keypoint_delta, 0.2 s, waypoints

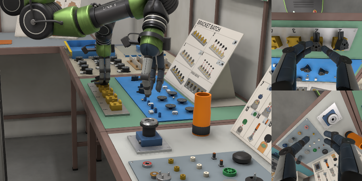R 45 318 1119, 0 100 0, 32 0 95, 38, tips 0 -28 145, 12 27 147, -12 27 147. L -117 451 1712, 1 100 -2, -16 2 99, 24, tips 0 21 145, 12 -18 146, -12 -22 147. Base. Camera 1311, 0 28 96, 100 -2 0

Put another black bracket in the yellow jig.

R500500500499500496502500504t500500500i500500500m500500500 L500507499503500486498501516t500493498i500504499m500509498 B500500500
